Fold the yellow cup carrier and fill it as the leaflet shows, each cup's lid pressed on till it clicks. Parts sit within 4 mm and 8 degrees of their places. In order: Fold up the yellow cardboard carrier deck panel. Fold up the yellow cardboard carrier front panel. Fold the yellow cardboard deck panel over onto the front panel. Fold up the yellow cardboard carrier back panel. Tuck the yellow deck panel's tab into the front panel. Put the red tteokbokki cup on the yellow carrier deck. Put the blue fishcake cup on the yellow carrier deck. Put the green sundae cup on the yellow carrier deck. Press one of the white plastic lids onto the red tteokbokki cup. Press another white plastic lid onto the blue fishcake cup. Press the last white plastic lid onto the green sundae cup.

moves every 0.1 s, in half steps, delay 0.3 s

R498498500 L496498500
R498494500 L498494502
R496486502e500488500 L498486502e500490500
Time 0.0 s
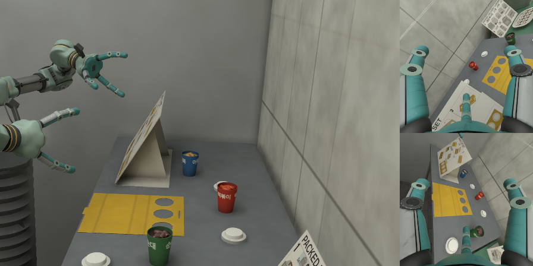C517 R418597528545526586589489457142t500418647i571541647m429541647e374648461 L434577628582522448444517419142t500582647i571459647m429459647e362596717

R496474502e500476500 L498474502e500478500
R496460502e500462500 L496460500e500464500
R496448500e502450498 L496448500e502454500
R496436500e506438496 L496438500e502444498
R498434500e506436496 L498436502e502442498
R498438502e504442498 L498440502e502446500
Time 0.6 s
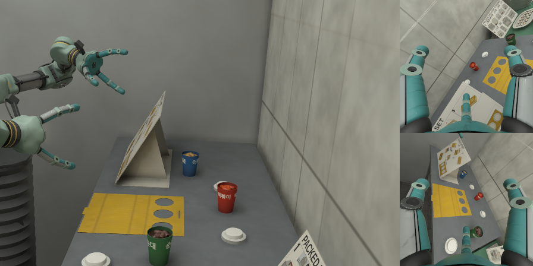C517 R418593528545526586589489457142t500418647i571541647m429541647e374642460 L434572628582522448444517419142t500582647i571459647m429459647e362590717

R498444502e500446500 L496444502e500450500
R496446502e500448500 L496444500e500450500
R496448500e500450500 L496446500e500450500
R496450500e500452500 L496448500e500452500
R498450500e500452502 L498450500e500454500
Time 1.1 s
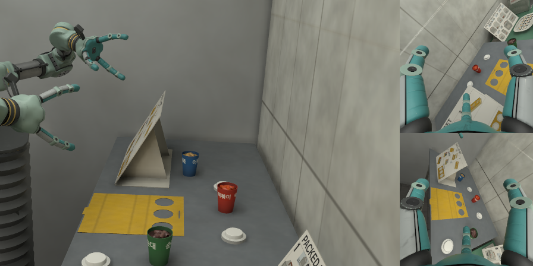C517 R418581528545526586589489457142t500418647i571541647m429541647e375629460 L434560628582522448444517419142t500582647i571459647m429459647e363579716

R498446502e500448502 L498448502e500452500
R498440502e502442500 L498442502e502448500
R496442502e500446500 L496444502e500448500
R496444500e500446500 L496446502e500448500
R496444500e500448500 L496444500e500448500
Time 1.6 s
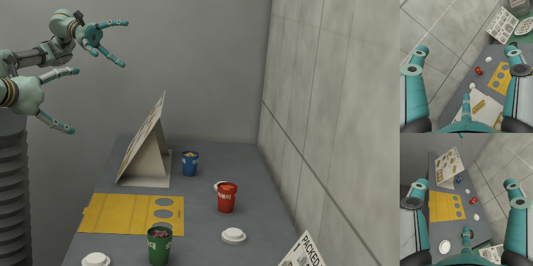C517 R418570528545526586589489457142t500418647i571541647m429541647e375619460 L434549628582522448444517419142t500582647i571459647m429459647e363568716

R496446500e500448500 L496446500e500450500
R498446502e500448500 L496446500e502450500
R498446502e500448500 L496446502e502450500
R498446502e500448500 L496444502e500450500
R496450500e498452502 L498450502e500454500
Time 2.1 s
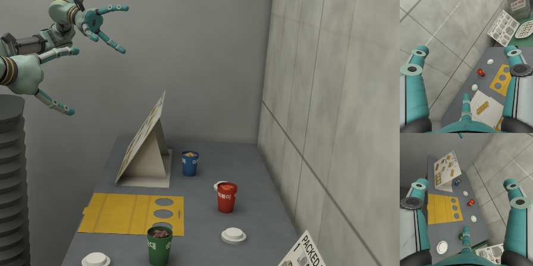C517 R418559528545526586589489457142t500418647i571541647m429541647e375608460 L434538628582522448444517419142t500582647i571459647m429459647e363556716

R496460500e492462506 L498460502e498460502
R496474500e492476506 L496476500
L496488500
hold
hold
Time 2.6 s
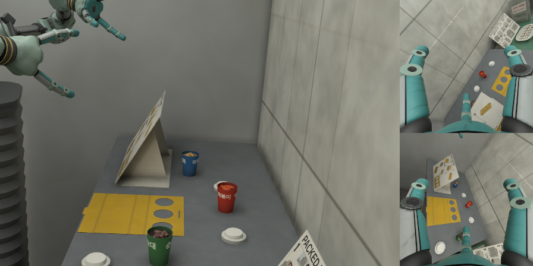C517 R418549528545526586589489457142t500418647i571541647m429541647e374598461 L434528628582522448444518419142t500582647i571459647m429459647e362547717

hold
hold
hold
R510512506500502504500t500508500i493496500m507496500 L498516494496498506500
R528532509500506508500t500512500i490494500m510494500 L501540484492498514500
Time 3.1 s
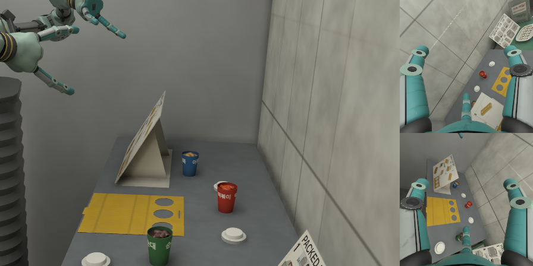C517 R418548528545526586589489457142t500418647i571541647m429541647e373598461 L434528628582522448444517419142t500582647i571459647m429459647e362547717

R551560516500510512500t500511500i490494500m510494500 L507576472489496522500
R565578520501514516500t500508499i491495499m509495499 L511600462485494529500
R575594523501514518500t500506500i491495500m509495500 L512618454485494531500
R579602525501516518500t500505500i491495500m509495500 L514624451483494533500
R579606527501516518500t500506500i490494500m510494500 L512628452483494533500
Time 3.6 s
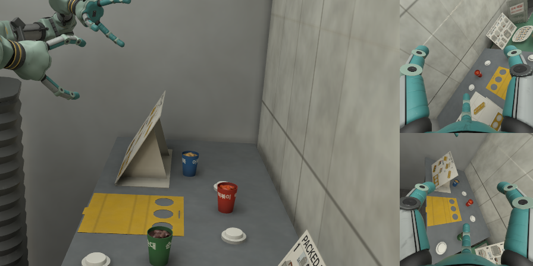C517 R425557530547528584588494453120t500431647i559534647m441534647e371602463 L435538624581528448444507417142t500582647i571459647m429459647e366551714

R577608527501518520500t500507500i490494500m510494500e497538530 L512626454483492535500
R573610530501522526500t500508500i490494500m510494500e507536534 L511618458481492537500
R571610532501526532500t500508500i491495500m509495500e515532534 L509604464479492541500
R571610536501528534500t500508500i496498500m504498500e521528535 L509596468479492543500
R569612536501528536500t500508500i496498500m504498500e527528539 L509592468479492543500
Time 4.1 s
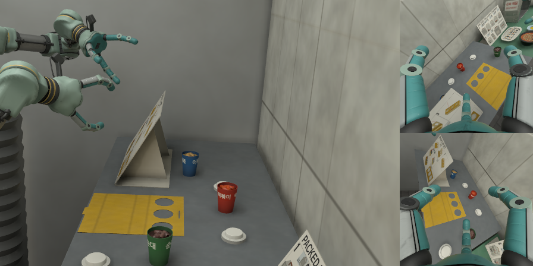C517 R443580536552535578582508443092t500441647i544526647m456526647e369610468 L438565614574541447449483415142t500582647i571459647m429459647e374567707

R569614536501530536500t500509500m502499500e532530545 L509594468480490545500
R567614536499530536500t500501500i494497499m506497499e536532551 L509594468478490545500
R567612534499528532500t500511498i483490496m517490496e538532557 L509594468478490545500
R567612534501524530500t500503499i497498499m503498499e536532561 L509594468477492543500
R567614534501520526500t500502500i505503501m495503501e534534565 L509596470477492543500
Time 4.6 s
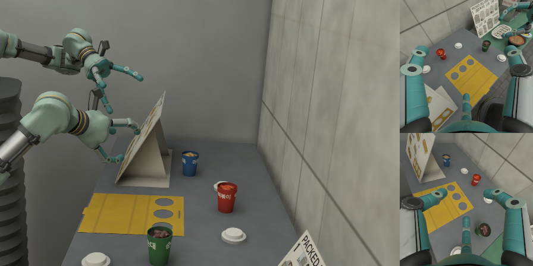C517 R458604542556548568564528428074t500453647i538522647m462522647e374617477 L441587607563555444465456417142t500582647i571459647m429459647e377579699

R567614534501518522500e532532569 L509598470477492543500
R565616532499516518500i506503501m494503501e532530571 L511604468479492541500
R565614530499516516500e533528573 L511612464481492539500
R563610528501514516500e535522573 L511622462483492535500
R557602526501512516500e536518569 L511628460485492531500
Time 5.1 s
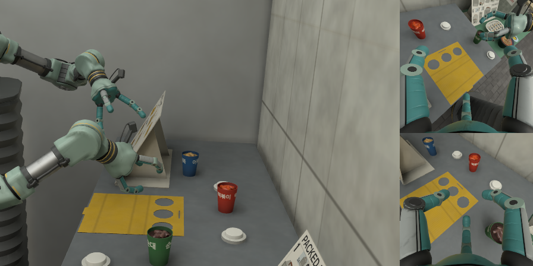C517 R473629549555558560547539421071t500456646i537522647m463522647e380624490 L443608600547563438487435425142t500582647i571459647m429459647e377593691

R547582522500510514500e532510559 L513632458485494529500
R535562517500510510500 L513632458485494529500
R518536509 L511628460485494529500
R508516504498504502500 L509620464487494526500
L507600472489494522500
